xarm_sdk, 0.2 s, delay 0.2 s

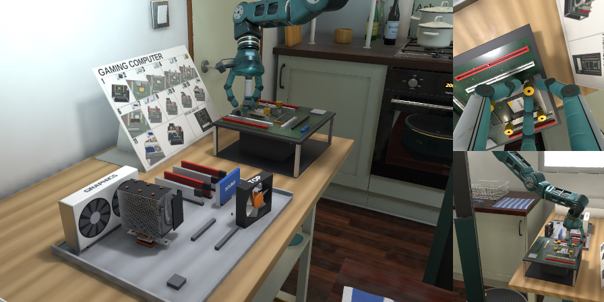R 434 -347 142, 7 -8 -99, 10 -99 8, 30, tips 0 -23 152, 20 12 153, -20 12 152. Base. Camera 487 760 488, 0 -91 -41, -100 0 0
arm.set_servo_cartesian([433.7, -347.1, 141.8, 175.3, -3.6, 6.2])
arm.set_gripper_position(173)
arm.move_thumb(0.0, -23.3, 152.4)
arm.move_index(20.3, 11.7, 152.5)
arm.move_middle(-20.1, 11.6, 152.1)
base.move(0.0, 0.0, 0.0)

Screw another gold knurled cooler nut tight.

arm.set_servo_cartesian([434.4, -346.5, 142.7, 171.9, 1.4, 55.3])
arm.set_gripper_position(174)
arm.move_thumb(0.0, -23.5, 152.5)
arm.move_index(20.3, 12.3, 152.6)
arm.move_middle(-20.5, 11.4, 152.2)
base.move(0.1, 0.0, 0.1)
